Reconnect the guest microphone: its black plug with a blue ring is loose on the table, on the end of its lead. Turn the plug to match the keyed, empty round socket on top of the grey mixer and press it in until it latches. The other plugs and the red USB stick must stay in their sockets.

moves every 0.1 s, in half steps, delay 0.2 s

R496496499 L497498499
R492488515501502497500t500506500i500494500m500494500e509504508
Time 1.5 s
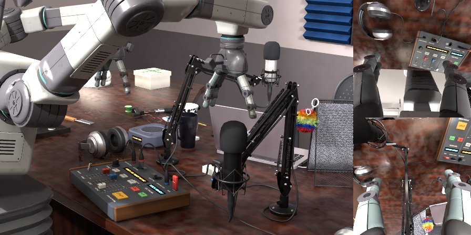C515 R536589607500600500434500575126t500425646i512574647m488574647e479520531 L452598710500600500566500425126t500575645i512426647m488426647e363553738

R488474542506506492500t500512500i500489500m500489500e516510511 L496498501
R483470571510510486500t500511500i500489500m500489500e521510518
R479474595513512481500t500509499i500490499m500490499e523506530
R475498609516514478500t500507500i500489500m500489500e523500545
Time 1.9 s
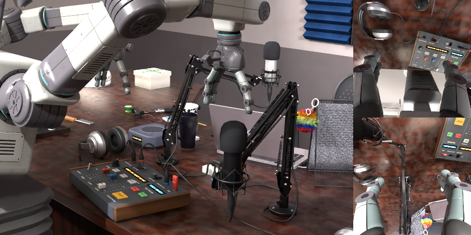C515 R534586615505600504437500577111t500435646i512563647m488563647e481521532 L452598710500600500566500425126t500575645i512426647m488426647e363553738

R473530616518516477500t500506500i500489500m500489500e530506551
R474564612518514479500t500506500i500488500m500488500e539520555
R476586600517512482500t500506500i500489500m500489500e546532556
R479604589515510482500t500507500i500489500m500489500e549538560
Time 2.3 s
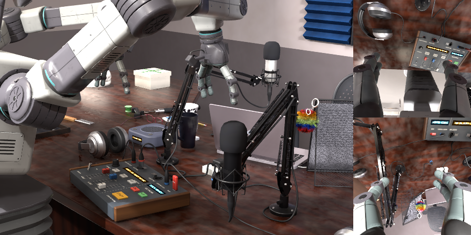C515 R530589635519598512444501583093t500443646i512552647m488552647e484521539 L452598710500600500566500425126t500575645i512426647m488426647e363553738

R481608578516510484500t500508500i500488500m500488500e548542562
R483614571515508487500t500509500i500488500m500488500e548550564
R483620564513508489500t500509500i500488500m500488500e549562566
R486610555511506490500t500509500i500488500m500488500e548574558
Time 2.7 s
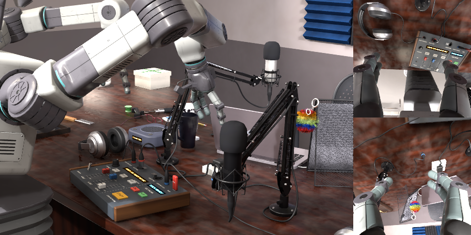C515 R527613655532593520451497587068t500452646i512537647m488537647e496530554 L452598710500600500566500425126t500575645i512426647m488426647e363553738

R490600545510506491500t500509500i500495500m500495500e542574550
R492580534508504493500t500511500i500495500m500495500e530560541
R492564526506502494500t500512500e522552535
R493536517t500503499i500496499m500496499e514534523
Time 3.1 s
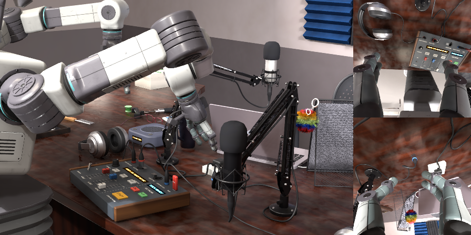C515 R525632665537590524455495589049t500462646i512528647m488528647e502541562 L452598710500600500566500425126t500575645i512426647m488426647e363553738

Rt500513496i500488497m500488497
R498498501502500499500t500504500i500499500m500499500
R497500497t500510498i500495499m500495499
Rt500499501i500506501m500506501
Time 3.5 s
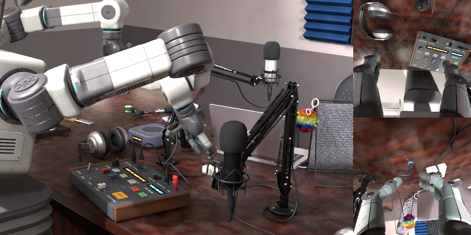C515 R524639668539588526455493589027t500475644i512520645m488520645e505548567 L452598710500600500566500425126t500575645i512426647m488426647e363553738

Rt500498501i500504501m500504501
hold
hold
Ri500501500m500501500
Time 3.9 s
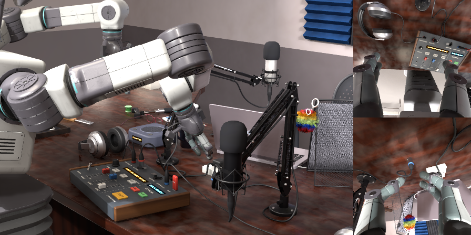C515 R524639668539588526455493589033t500474645i512524647m488524647e505548567 L452598710500600500566500425126t500575645i512426647m488426647e363553738

hold
R499496498
R497494497
hold
R497496499
hold
Ri500499500m500499500
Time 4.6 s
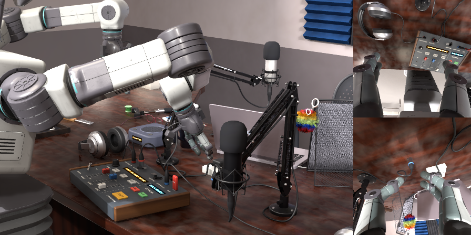C515 R524639667539588526455493589034t500474645i512525647m488525647e505548566 L452598710500600500566500425126t500575645i512426647m488426647e363553738

R503506501t500502500i500498500m500498500
R509522503t500509497i500493498m500493498
R515540508t500503499i500498499m500498499
R520550510t500509497i500493498m500493498
R521554512t500497502i500502501m500502501
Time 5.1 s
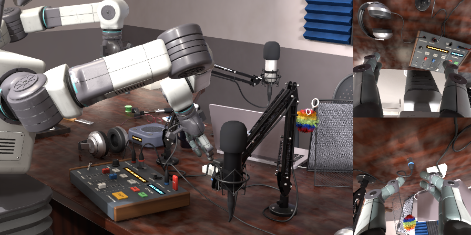C515 R525642668539588526455493589026t500479644i512521646m488521646e506549569 L452598710500600500566500425126t500575645i512426647m488426647e363553738

R520554510
R518552509t500495502
R515546508e507538527
R511540507
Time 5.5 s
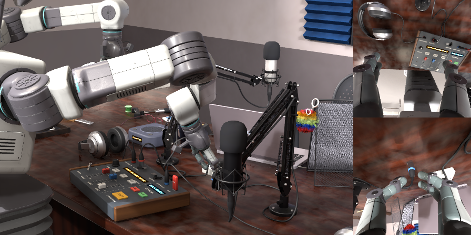C515 R530652671539588526455493589025t500479645i512521646m488521646e506554573 L452598710500600500566500425126t500575645i512426647m488426647e363553738

R508532506
R506516504
hold
hold
